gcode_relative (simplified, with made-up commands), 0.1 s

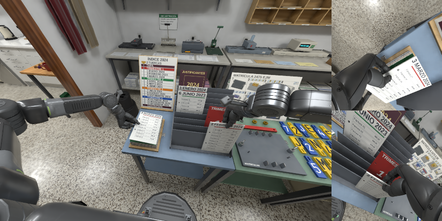R 415 -220 201, -14 0 -99, 99 -1 -14, 0, tips 15 39 124, 24 53 126, 6 53 125, -10 40 60, -21 40 55. L 458 242 67, 5 -82 -56, 3 -56 83, 0, tips 15 -36 123, 23 -51 126, 6 -50 125, -10 -43 56, -22 -42 51. Base. Head 8 45. Camera 72 12 600, 70 10 -71, 14 -99 0

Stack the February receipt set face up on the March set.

T1 G91 G1 X0.7 Y-0.1 Z16.1 A-0.1 B-0.7 C0.0 S0.0
T1 M100 (ring) 0.0 0.5 -1.4
T2 G91 G1 X0.4 Y0.1 Z0.4
T2 M100 (thumb) -0.6 4.7 1.0
T2 M100 (index) 0.4 -2.9 0.9
T2 M100 (middle) 0.1 -1.9 0.6
